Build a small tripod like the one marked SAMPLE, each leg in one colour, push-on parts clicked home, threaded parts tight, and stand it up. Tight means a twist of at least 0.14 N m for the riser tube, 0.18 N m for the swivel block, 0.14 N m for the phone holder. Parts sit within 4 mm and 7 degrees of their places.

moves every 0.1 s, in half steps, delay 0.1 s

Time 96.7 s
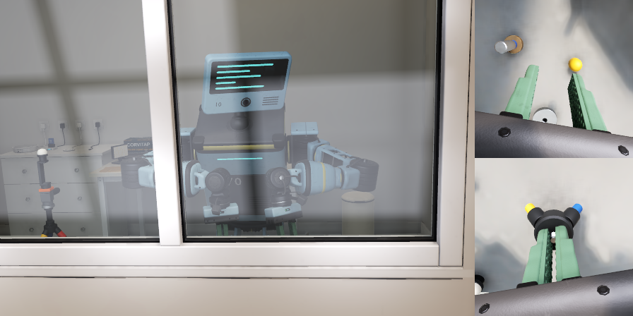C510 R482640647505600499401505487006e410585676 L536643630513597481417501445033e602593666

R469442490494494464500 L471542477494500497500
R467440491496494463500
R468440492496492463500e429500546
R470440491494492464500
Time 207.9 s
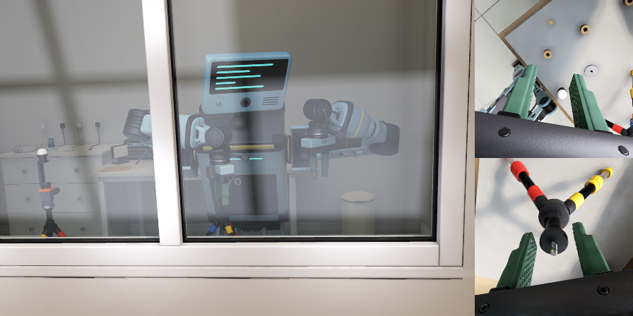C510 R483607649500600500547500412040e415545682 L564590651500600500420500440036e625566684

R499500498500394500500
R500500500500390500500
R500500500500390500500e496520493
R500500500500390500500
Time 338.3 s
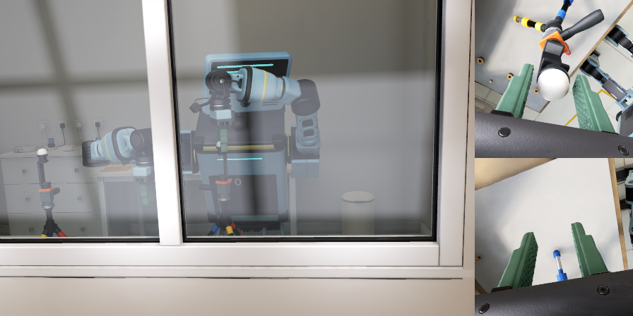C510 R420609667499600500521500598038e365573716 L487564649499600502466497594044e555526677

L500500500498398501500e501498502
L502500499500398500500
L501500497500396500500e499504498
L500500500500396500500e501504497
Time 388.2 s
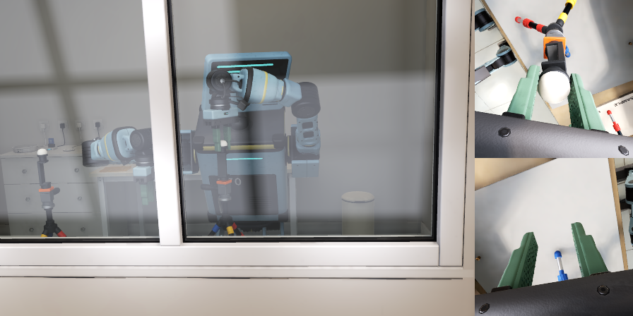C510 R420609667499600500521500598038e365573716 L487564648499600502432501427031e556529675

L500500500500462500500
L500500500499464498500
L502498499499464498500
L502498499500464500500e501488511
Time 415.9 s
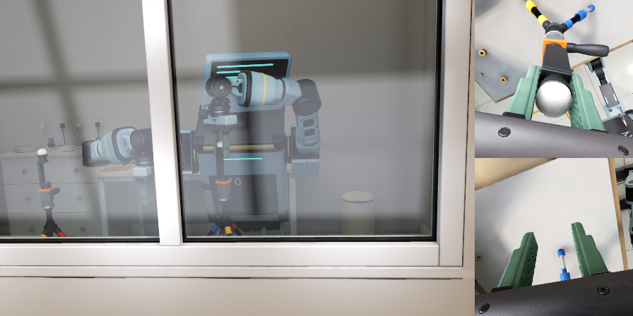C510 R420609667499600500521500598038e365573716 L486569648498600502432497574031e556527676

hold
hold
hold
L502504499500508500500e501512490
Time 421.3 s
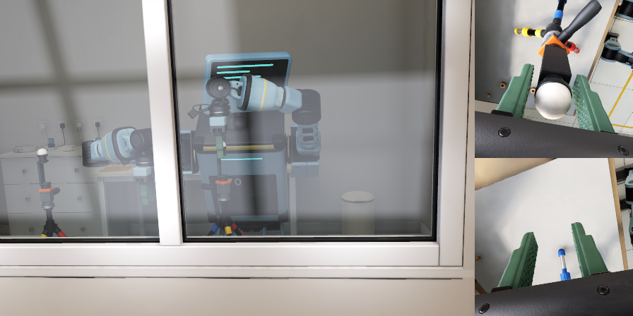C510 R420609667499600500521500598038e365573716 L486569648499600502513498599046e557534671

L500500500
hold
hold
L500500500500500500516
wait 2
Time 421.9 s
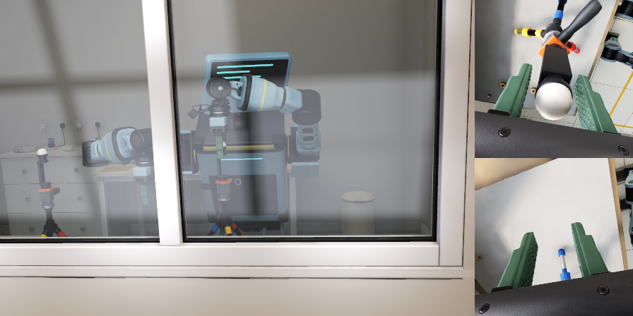C510 R420609667499600500521500598038e365573716 L486569648499600502513498599054e557535671

hold
L500500500500476500500
L500500500500436500500e500482512
L500500500500406500500
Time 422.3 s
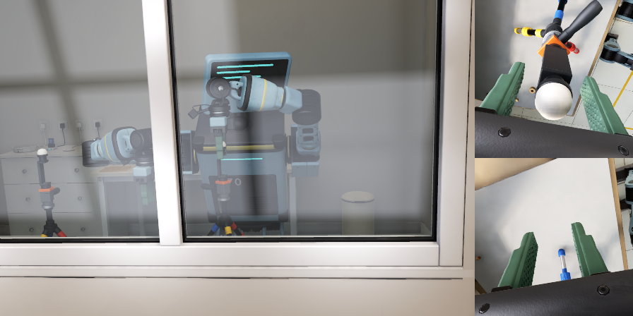C510 R420609667499600500521500598038e365573716 L486569648499600502506498600062e557534671

L500500500500396500500
L500500500500396500500e498478517
L500500500500396500500
L500500500500396500500e499490507
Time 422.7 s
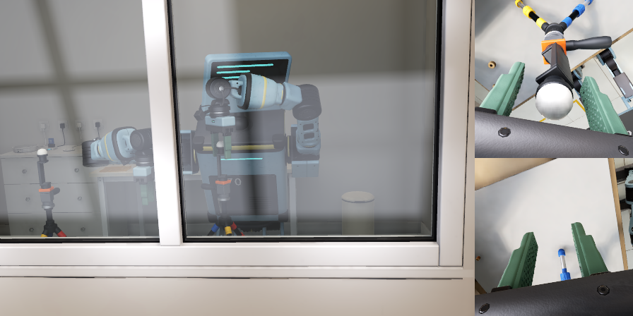C510 R420609667499600500521500598038e365573716 L486569648499600502439497579062e557530674

L500500500500396500500e500500500
L502500499500394500500e500500500
L500500500499394498500e501500502
L500500500497396499500
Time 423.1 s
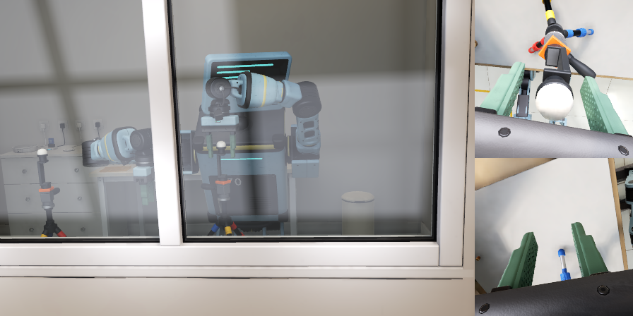C510 R420609667499600500521500598038e365573716 L486569648499600503401498513062e556528675

L500500500498396501500e501502497
L500500500500394500500
L500502500500394500500e500504496
L500500500498396501500
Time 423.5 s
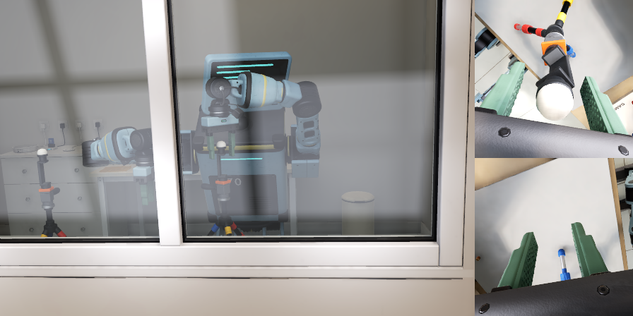C510 R420609667499600500521500598038e365573716 L486569648499600502420501440062e556528676

L500500500498396501500
L500500500500416500500
L500500500500450500500
L500500500500480500500
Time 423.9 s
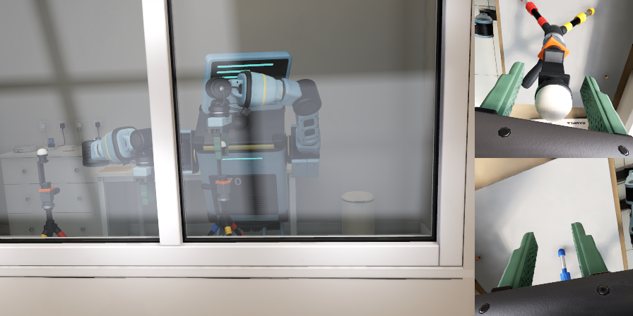C510 R420609667499600500521500598038e365573716 L486569648499600502480502402062e556527677

hold
hold
L500500500500500500496
hold
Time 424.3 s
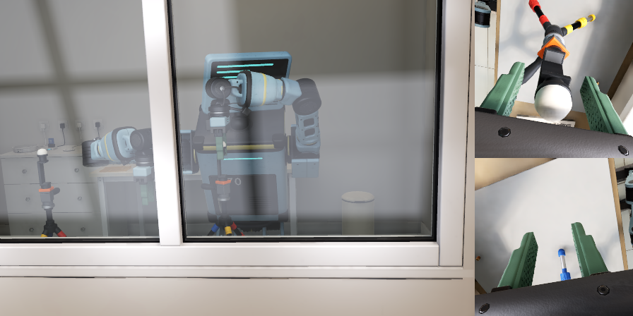C510 R420609667499600500521500598038e365573716 L486569648499600502489502401062e556526677

L500500500500500500496
hold
L500500500500500500496
hold
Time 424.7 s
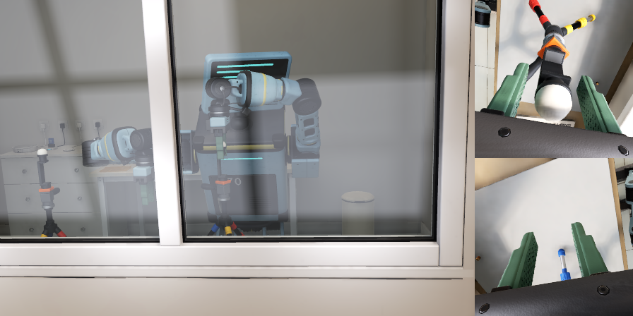C510 R420609667499600500521500598038e365573716 L486569648499600502489502401054e556526677

L500500500500500500496
hold
L500500500500500500496
hold
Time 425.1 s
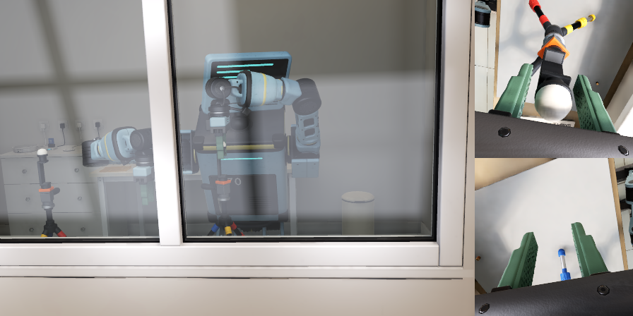C510 R420609667499600500521500598038e365573716 L486569648499600502489502401046e556526677

L500500500500500500496
hold
L500500500500500500496
hold
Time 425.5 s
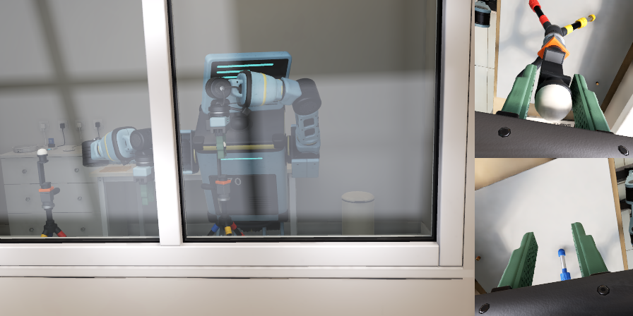C510 R420609667499600500521500598038e365573716 L486569648499600502489502401038e556526677

L500500500500500500496
hold
L500500500500500500496
hold
L500500500500504500496
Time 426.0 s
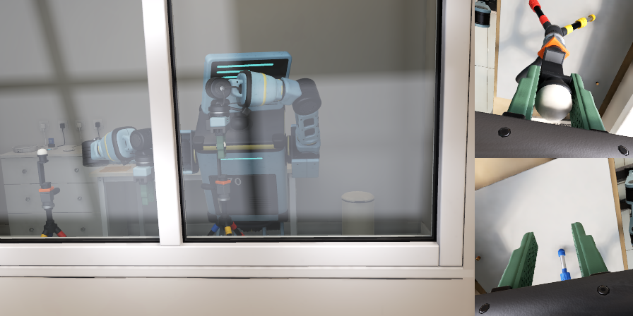C510 R420609667499600500521500598038e365573716 L486569648499600502489502401031e556526677

L500502500500516500500
L500504500500534500500e503518485
L498506501500566500500
L500504500500594500500
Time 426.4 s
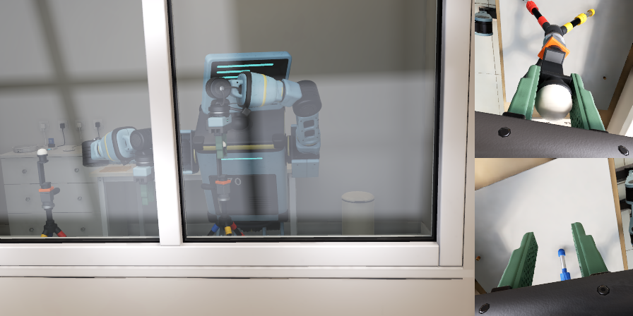C510 R420609667499600500521500598038e365573716 L486569648499600502471501404031e557528676

L500504500502608499500
L498504501502610499500
L498504501502610499500e498526483
L500504500502610499500e499518489
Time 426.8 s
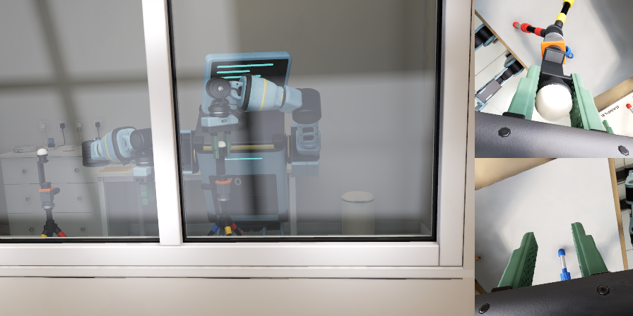C510 R420609667499600500521500598038e365573716 L486570648499600502412500452031e557534671

L500504500502608499500e501512493
L500504500502606499500
L500504500502608499500
L500504500502610499500e497520490
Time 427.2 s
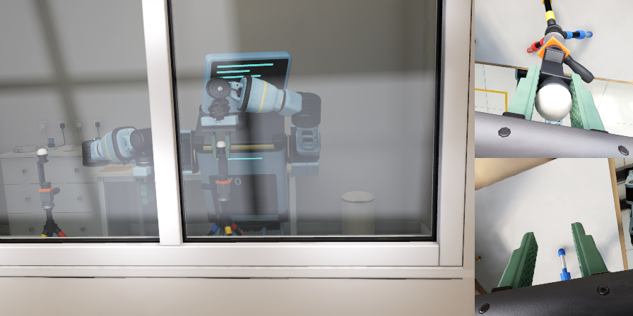C510 R420609667499600500521500598038e365572716 L486570648499600502404498528031e556537669

L500504500500610500500
L499502503500610500500
L500502500500610500500e497518490
L500502500500610500500
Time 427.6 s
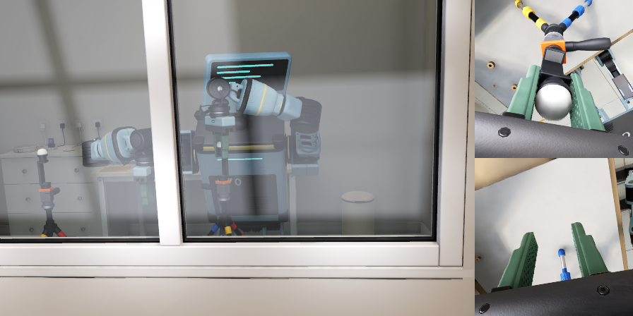C510 R420609667499600500521500598038e365573716 L486570648498600502454498589031e556541667

L500502500500610500500
L498502501500610500500e495508496
L500502500499608498500e499494503
L500502500499608498500e502492504
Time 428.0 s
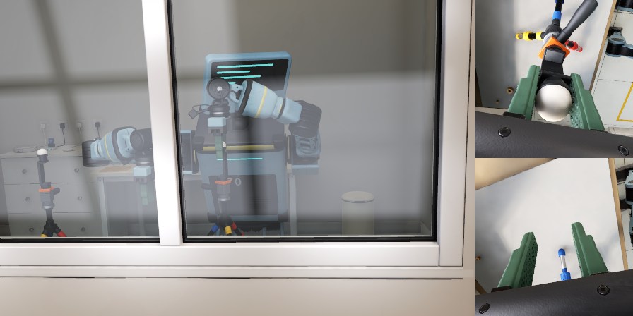C510 R420609667499600500521500598038e365573716 L486570648498600502533498594031e555544665

L500502500500608500500
L500502500502610499500e501496502
L500502500502610499500e502494504
L500502500500608500500
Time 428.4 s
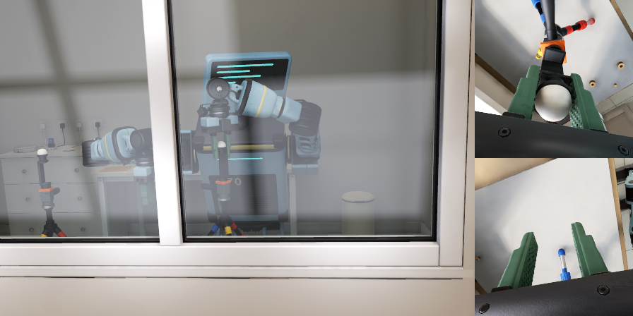C510 R420609667499600500521500598038e365573716 L486570648499600502591500542031e555544666

L500502500500610500500e500500500
L500502500500610500500e501496502
L500502500500610500500
L499502498500604500500e496514493
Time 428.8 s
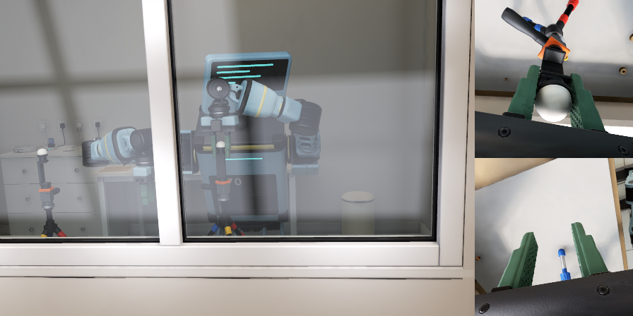C510 R420609667499600500521500598038e365573716 L486570648499600502593502463031e555543666

L499502498500570500500
hold
hold
hold
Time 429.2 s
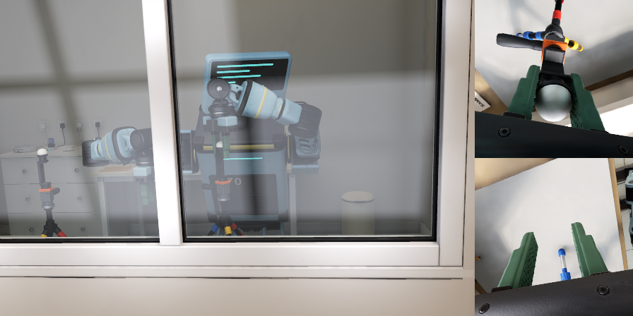C510 R420609667499600500521500598038e365572716 L486570648499600502571502430031e555545665

L498502501500508500500
L498504501500512500500e502494504
hold
L500504500
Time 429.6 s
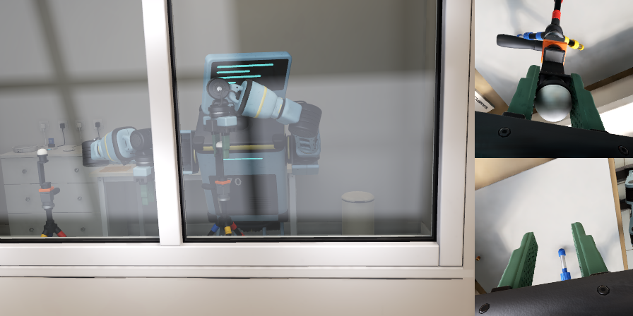C510 R420609667499600500521500598038e365573716 L486570648499600502568502427031e555545665

hold
hold
L500504500502498499500e501494502
L500504500502492499500e503488505
L500500500e504486507
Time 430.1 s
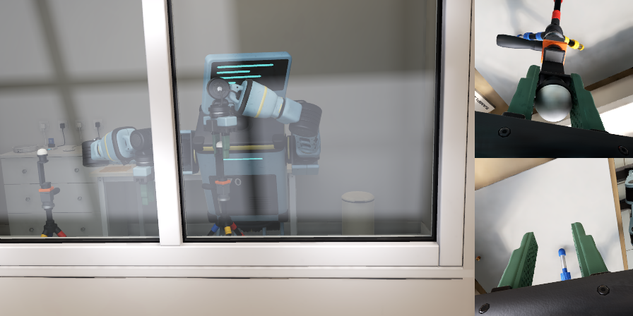C510 R420609667499600500521500598038e365573716 L486570648499600502568502427031e555544666

L500496500500496500500e501488506
L500492500e501490506
L503490501
hold
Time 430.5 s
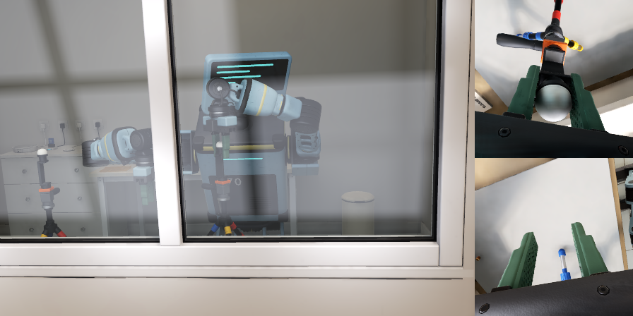C510 R420609667499600500521500598038e365573716 L486570648499600502570502429031e555541667

hold
hold
hold
L500500500500500500490
L500504500
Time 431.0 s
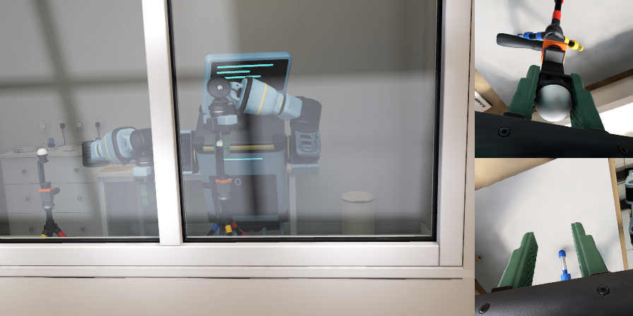C510 R420609667499600500521500598038e365573716 L487569648499600502571502429031e556541667

L500506500
L500504500
hold
L498502501500500500526
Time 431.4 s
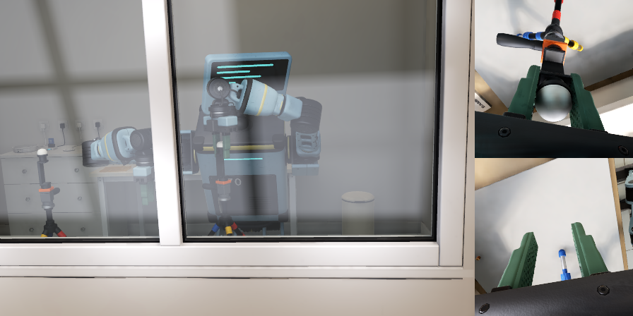C510 R420609667499600500521500598038e365573716 L487570648499600502571502429030e556541667

hold
hold
hold
L502496499
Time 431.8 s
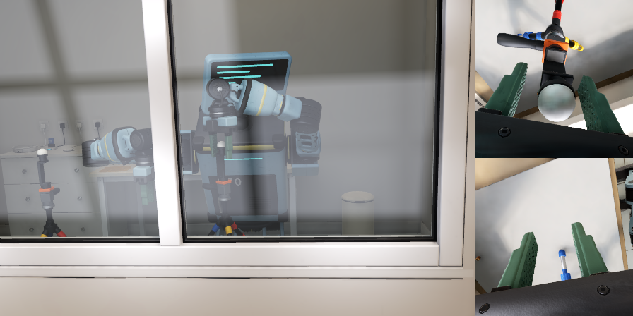C510 R420609667499600500521500598038e365573716 L486570648499600502571502429056e556542667

L505474504
L515454515500498500500
L539462533
L566486546500496500500e574488502
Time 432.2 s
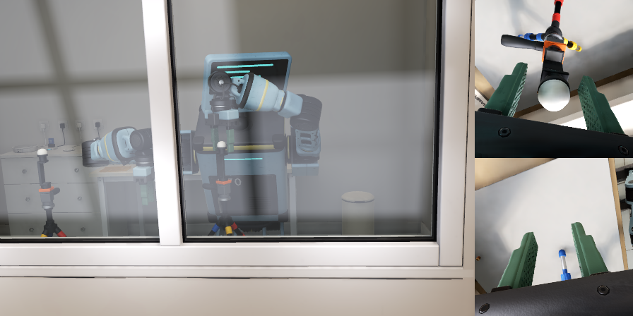C510 R420609667499600500521500598038e365573716 L489564650499600502571502430056e556539668

L588506536500492500500e596500500
L602514515500488500500e600512500
L606520499502486499500e603520505
L607522491503484501500e602524510
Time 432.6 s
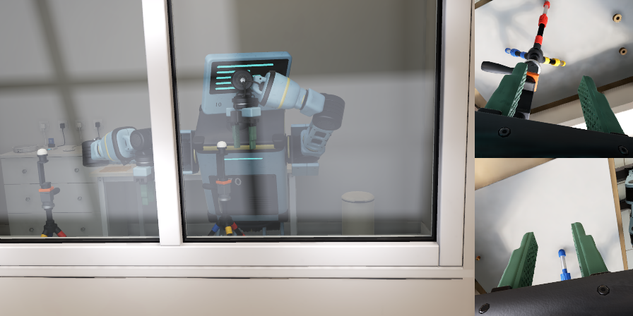C510 R420609667499600500521500598038e365573716 L508565656499600501575502434056e574539668

L607522491502480499500e598526517
L609520490502478499500e595526523
L607520491502474499500e591528528
L607520491500470500500e587528534
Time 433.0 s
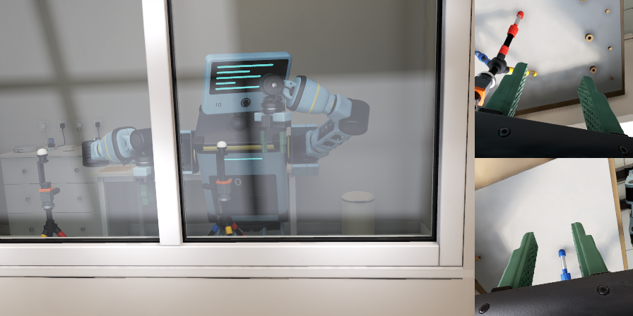C510 R420609667499600500521500598038e365573716 L531570654498600502584503447056e596545671

L606520490499466498500e584528541
L604518491502462499500e576528543
L604518491502462499500e571530546
L598518492499464498500e564530545
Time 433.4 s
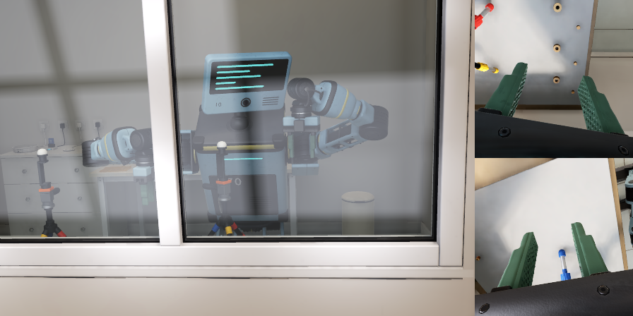C510 R420609667499600500521500598038e365573716 L554574652498600502596502471056e614551680

L562512496499478498500e537516530
Le512506509
hold
L497500499
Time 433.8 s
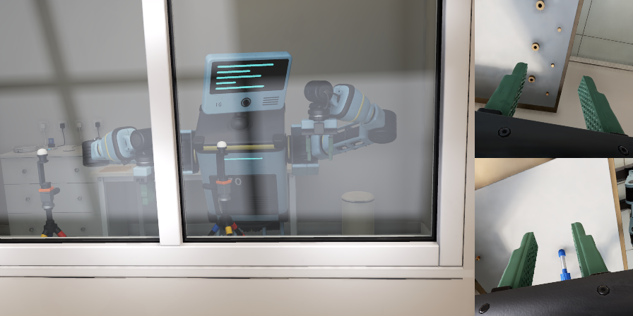C510 R420609667499600500521500598038e365573716 L565576652499600502599502484056e623555686

hold
hold
hold
hold
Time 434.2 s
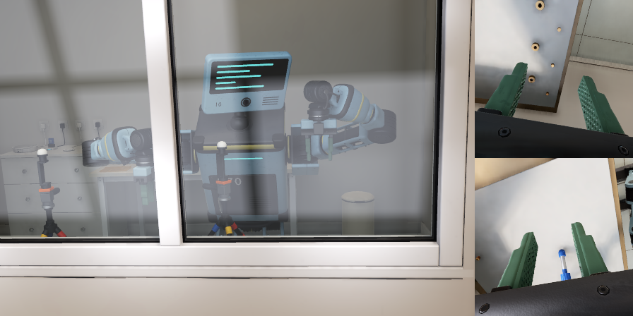C510 R420609667499600500521500598038e365573716 L564576652499600502599501483056e623555686

hold
hold
hold
hold
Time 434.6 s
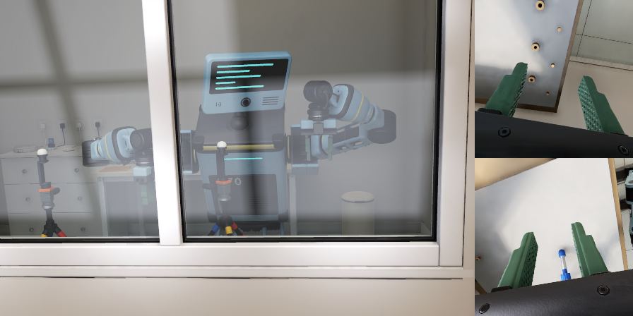C510 R420609667499600500521500598038e365573716 L564576652499600502599501483056e623555686

hold
hold
hold
hold
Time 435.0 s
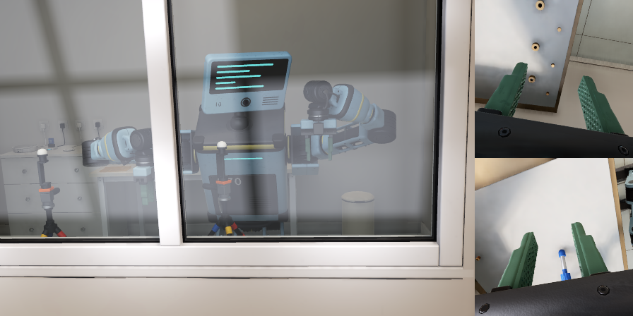C510 R420609667499600500521500598038e365573716 L564576652499600502599501483056e623555686

done
